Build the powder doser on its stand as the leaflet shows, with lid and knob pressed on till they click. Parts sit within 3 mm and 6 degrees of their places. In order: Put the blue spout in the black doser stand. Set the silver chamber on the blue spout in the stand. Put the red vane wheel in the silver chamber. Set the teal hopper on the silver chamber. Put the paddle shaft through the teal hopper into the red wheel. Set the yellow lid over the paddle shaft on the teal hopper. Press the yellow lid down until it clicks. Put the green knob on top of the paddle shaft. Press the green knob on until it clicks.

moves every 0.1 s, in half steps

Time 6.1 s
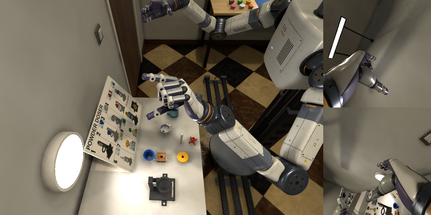C554 R493598448495490401400500505096t515488623i521606624m504606625r487607622l472604602e584655508 L489590321402500478504598483072t515512623i516395624m506457575r490460566l478461560e600658296

L437658470612504463500e491542551
L447672487608500460500e491540551
L461678504600494460500e491538549
L474670516588490460500e492532545
L488656523578486463500e490524539
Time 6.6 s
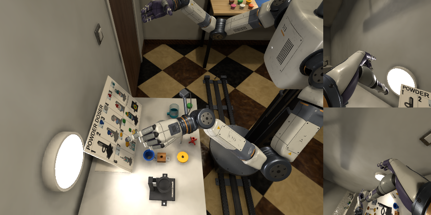C554 R493598448495490401400500505096t515488623i521606624m504606625r487607622l472604602e584655508 L478636321411546498533567566072t515512623i516395624m506457575r490460566l478461560e598668309

L499640528570482465500e489518535
L509624531557480467500e489514531
L515612536549480469500e491512529
L519598536541482472500e491510527
L519582534535484475500e492508523
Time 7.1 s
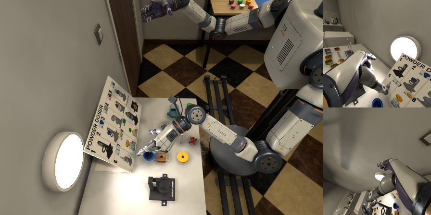C554 R493598448495490401400500505096t515488623i521606624m504606625r487607622l472604602e584655508 L482667331426566511531519593072t515512623i516395624m506457575r490460566l478461560e596673317

L519570530528486477500e494508520
L520554526522488480500e494506516
L516538520515490485500e497504512
L511524513509494491500e497502508
L505512507505498494500
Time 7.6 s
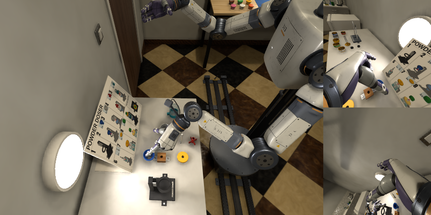C554 R493598448495490401400500505096t515488623i521606624m504606625r487607622l472604602e584655508 L486679336434574516524501597072t515512623i516395624m506457575r490460566l478461560e595674321

hold
hold
L500524500t500497501i499506501
L500552500t500488501i499510501
L500580500i500509501
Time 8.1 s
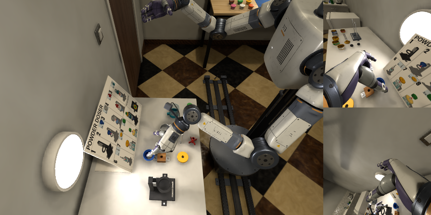C554 R493598448495490401400500505096t515488623i521606624m504606625r487607622l472604602e584655508 L486686336435574516524500597060t515504625i515403625m506457575r490460566l478461560e597675322

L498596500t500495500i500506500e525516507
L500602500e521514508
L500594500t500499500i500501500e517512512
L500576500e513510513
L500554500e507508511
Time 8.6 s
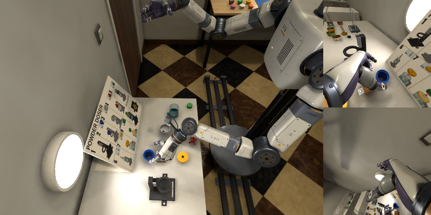C554 R493598448495490401400500505096t515488623i521606624m504606625r487607622l472604602e584655508 L486710336435574516525500597054t515501624i515407625m506457575r490460566l478461560e602679325

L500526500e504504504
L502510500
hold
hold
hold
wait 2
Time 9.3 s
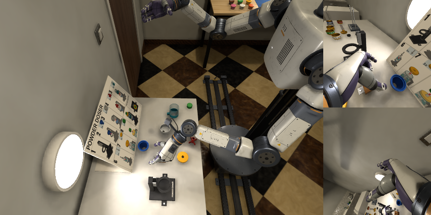C554 R493598448495490401400500505096t515488623i521606624m504606625r487607622l472604602e584655508 L486712336435574516524500597054t515500624i515407625m506457575r490460566l478461560e602679325

L488490519500496502500
L478480540500492502500
L468476559502488500500
L466482565500486500500
L475504546500490500500
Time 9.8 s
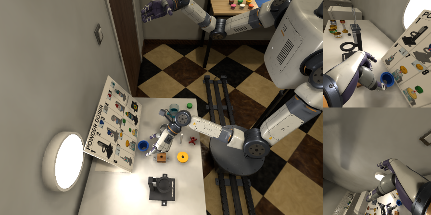C554 R493598448495490401400500505096t515488623i521606624m504606625r487607622l472604602e584655508 L480708347433573512517500599054t515500624i515407625m506457575r490460566l478461560e595679336

L490524521
L498522502
L500510500
Le499498494
hold
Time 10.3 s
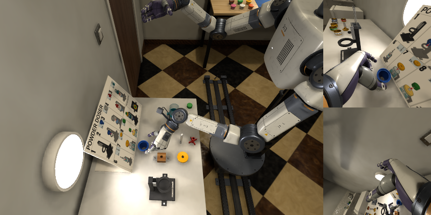C554 R493598447495490401400500505096t515488623i521606624m504606625r487607622l472604602e584655508 L479712349433573511515500599054t515500624i515407625m506457575r490460566l478461560e593679340

hold
hold
hold
L492512501
L483526504
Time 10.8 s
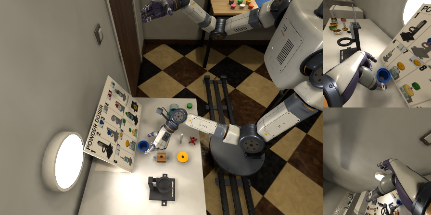C554 R493598448495490401400500505096t515488623i521606624m504606625r487607622l472604602e584655508 L478713349433573511515500599054t515500624i515407625m506457575r490460566l478461560e592679340

L479532508
L479532508
L481530506
L481524506
L490514503
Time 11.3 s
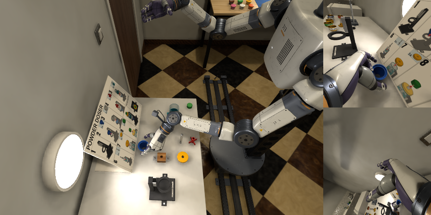C554 R493598448495490401400500505096t515488623i521606624m504606625r487607622l472604602e584655508 L473721351433573510515500599054t515500624i515407625m506457575r490460566l478461560e587677345

hold
hold
L500500500
Lt500494500i500506500
hold
Lt500494500i500506500
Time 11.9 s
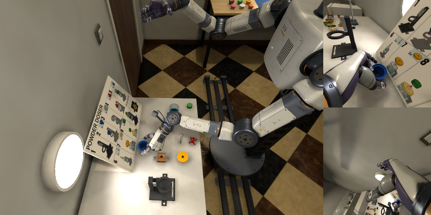C554 R493598448495490401400500505096t515488623i521606624m504606625r487607622l472604602e584655508 L473721351433573510515500599046t515495624i515412625m506457575r490460566l478461560e587676345

Lt500495500i500506500
Lt500495500i500506500
Lt500495500i500506500
Lt500496500i500506500
Lt500496500i500505500
Lt500499500i500501500
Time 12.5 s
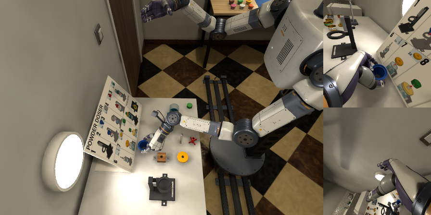C554 R493598448495490401400500505096t515488623i521606624m504606625r487607622l472604602e584655508 L473721351433573511515500599036t515489624i515420625m506457575r490460566l478461560e587676345

Lt500495500i500505500m500500498r500499498l501500498
L500496500m500500497r500500497
L500476500t500494500i500506500m500500497l501500497
L500450496t501493500m500500497r500500497
L505424488m500500497r500500497l500500497e505498474
L512406479i501506499m500500497r500500497e505496466
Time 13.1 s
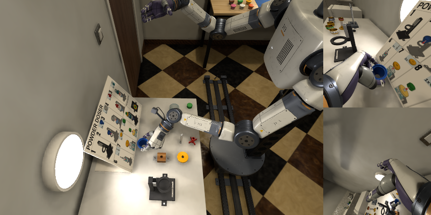C554 R493598448495490401400500505096t515488623i521606624m504606625r487607622l472604602e584655508 L473711350433573510515500599035t515489625i514421626m506456570r491460562l479461556e588676342

L517398473500498500500e505496464
R500500500 L519396468t500494499m500500497r499499498l500499499e504494464
L522400460e506494460
L527408446e510492455
L539426431e521494446
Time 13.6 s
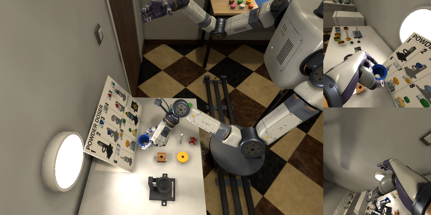C554 R493598448495490401400500505096t515488623i521606624m504606625r487607622l472604602e584655508 L479685341433573510514500599035t515489624i515421625m506456566r490459559l479460554e589675332

L546444418e534496437
L553466409e547500432
L554486405e557498431
L556496403500498500500e565496432
L556502403e569492434
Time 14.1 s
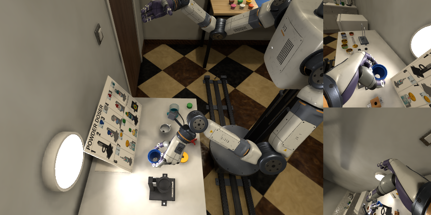C554 R493598448495490401400500505096t515488623i521606624m504606625r487607622l472604602e584655508 L492677317433573510514500599035t515489624i515421625m506456566r490459559l478460554e602674315

L553518409e572492443
L546534418e571494455
L532558443e558502478
L517572472e540510498
L505568490e523512508
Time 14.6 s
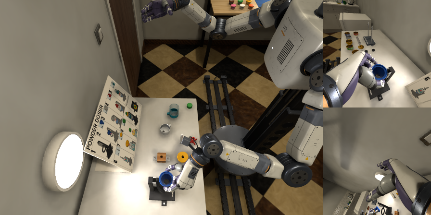C554 R493598448495490401400500505096t515488623i521606624m504606625r487607622l472604602e584655508 L502688299433573510514500599035t515489624i515421625m506456566r490459559l478460554e618674305

L500548498e513510509
L500524500e505504507
L502508500
hold
hold
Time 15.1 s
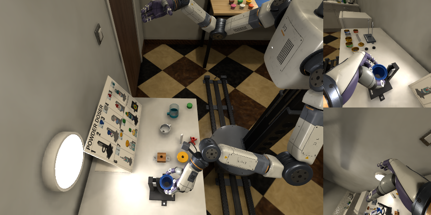C554 R493598448495490401400500505096t515488623i521606624m504606625r487607622l472604602e584655508 L503695299433573509514500599035t515489624i515421625m506456566r490459559l478460554e620675307

hold
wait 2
L494514501
L488528503
L488534503500500502500
L490528501
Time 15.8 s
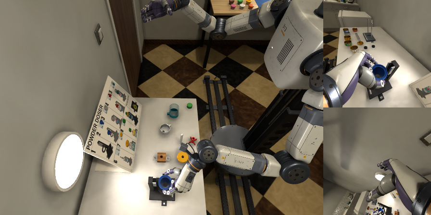C554 R493598448495490401400500505096t515488623i521606624m504606625r487607622l472604602e584655508 L501699299432573509514500599035t515489624i515421625m506456566r490459559l478460554e619676309

L496522500
L498516500
L500516500
L500516500
L500516500
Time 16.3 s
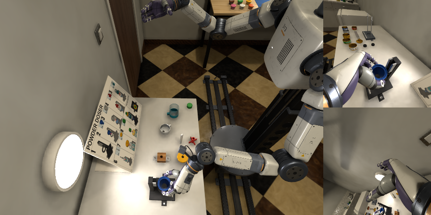C554 R493598448495490401400500505096t515488623i521606624m504606625r487607622l472604602e584655508 L500704299432573509514500599035t515489624i515421625m506456566r490459559l478460554e619677311

L500514500
L502510500
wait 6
L500498500t499497500i500503500
Lt499500500i500501500
Lt500502500i500498500
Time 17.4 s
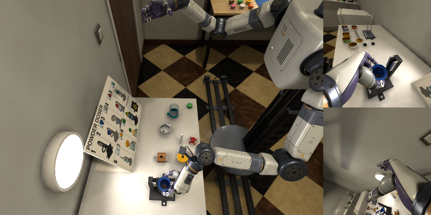C554 R493598448495490401400500505096t515488623i521606624m504606625r487607622l472604602e584655508 L500706300432573509514500599036t515489624i515420625m506456566r490459559l478460554e619678311

L500494500t501504500i500496500e499496492
L500476500t501510500i500488500m500500502r500500502l500500501e497490486
L500454502500504500500t500510500i500488500m500500505l500500502
L499436508500516500500t500506500m500500506l500500503
L499430514500528498500m500500505r500500502l500500502
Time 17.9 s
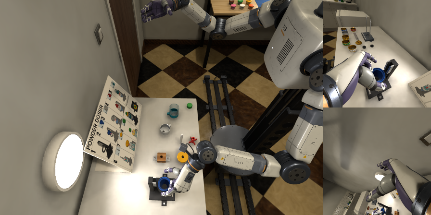C554 R493598448495490401400500505096t515488623i521606624m504606625r487607622l472604602e584655508 L500698300433573512518500598053t515500624i515407625m506457571r490459561l478460556e619675307

L498434520500536498500m500500503r500500502l500500502
L497444528500540500500m500500502r500500502
L496460538500540500500r500500502e507460450
L496472546500540500500r500500502l501500501
L497484556500540500500r500500502
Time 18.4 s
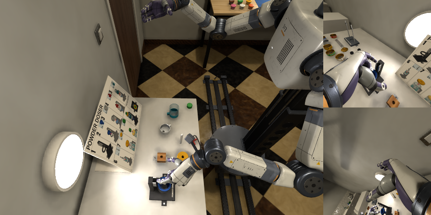C554 R493598448495490401400500505096t515488623i521606624m504606625r487607622l472604602e584655508 L500685310441573534550500587054t515500624i515407625m506457574r490459564l478460558e620665295

L496494564500540500500
L496500566500538498500l500501501
L494500566500538498500
L494498566500538500500
L494500566500538500500
